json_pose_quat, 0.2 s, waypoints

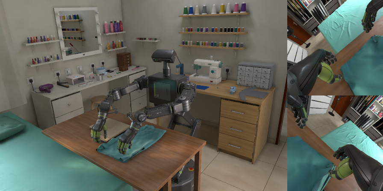R 698 -78 870, 0 8 -100, 98 20 2, 49, tips 15 15 125, 21 78 126, 4 79 126, -12 79 122, -27 81 109. L 695 130 870, 0 -9 -100, -98 19 -1, 48, tips 15 -15 125, 21 -78 126, 4 -78 125, -13 -79 122, -27 -81 110. Base. Camera 1533 998 1644, -72 -60 -34, -62 78 -5
{"right": {"position": [0.698, -0.078, 0.870], "rotation": [0.026, -0.630, -0.775, -0.033], "gripper": 0.049, "thumb": [0.015, 0.015, 0.125], "index": [0.021, 0.078, 0.126], "middle": [0.004, 0.079, 0.126], "ring": [-0.012, 0.079, 0.122], "little": [-0.027, 0.081, 0.109]}, "left": {"position": [0.695, 0.130, 0.870], "rotation": [0.030, 0.635, -0.771, 0.033], "gripper": 0.048, "thumb": [0.015, -0.015, 0.125], "index": [0.021, -0.078, 0.126], "middle": [0.004, -0.078, 0.125], "ring": [-0.013, -0.079, 0.122], "little": [-0.027, -0.081, 0.110]}, "base": [0.000, 0.000, 0.000]}

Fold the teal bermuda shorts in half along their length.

{"right": {"position": [0.705, -0.066, 0.860], "rotation": [0.041, -0.620, -0.783, -0.024], "thumb": [0.015, 0.014, 0.125], "index": [0.021, 0.078, 0.125]}, "left": {"position": [0.700, 0.125, 0.858], "rotation": [0.047, 0.622, -0.781, 0.026], "thumb": [0.015, -0.016, 0.125], "middle": [0.004, -0.079, 0.125]}}
